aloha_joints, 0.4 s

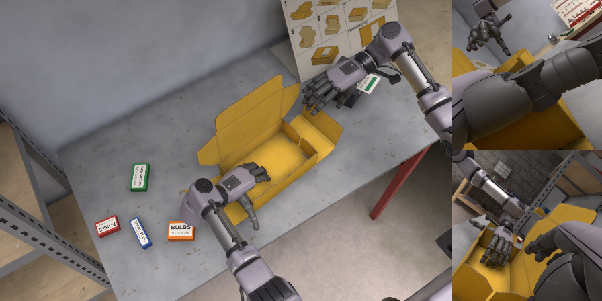R joints 34 17 70 83 -99 -78, 556 -199 139, 2 50 -87, 3 87 50, 96, tips 15 -12 123, 26 106 124, 5 106 125, -16 106 122, -40 101 104. L joints 22 0 66 66 -82 -89, 514 64 -4, 7 -48 -88, -11 87 -48, 77, tips 120 3 29, 24 -91 126, 5 -87 125, -14 -84 122, -37 -92 108. Torso joints 519. Base. Camera 115 309 1028, 46 -20 -86, -52 -85 -8
[0.381, 0.001, 1.156, 1.152, -1.432, -1.558, 0.81, 0.120, 0.003, 0.029, 0.024, -0.091, 0.126, 0.005, -0.087, 0.125, -0.014, -0.084, 0.122, -0.037, -0.092, 0.108, 0.586, 0.296, 1.224, 1.444, -1.730, -1.363, 1.00, 0.015, -0.012, 0.123, 0.026, 0.106, 0.124, 0.005, 0.106, 0.125, -0.016, 0.106, 0.122, -0.040, 0.101, 0.104, 0.519, 0.000, 0.000, 0.000]

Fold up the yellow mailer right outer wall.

[0.401, 0.009, 1.079, 1.192, -1.436, -1.589, 0.83, 0.119, 0.004, 0.029, 0.025, -0.091, 0.126, 0.005, -0.089, 0.127, -0.014, -0.084, 0.122, -0.038, -0.092, 0.108, 0.609, 0.274, 0.947, 1.452, -1.658, -1.594, 1.00, 0.015, -0.011, 0.123, 0.026, 0.105, 0.124, 0.005, 0.106, 0.125, -0.016, 0.106, 0.122, -0.040, 0.102, 0.103, 0.519, 0.000, 0.000, 0.000]
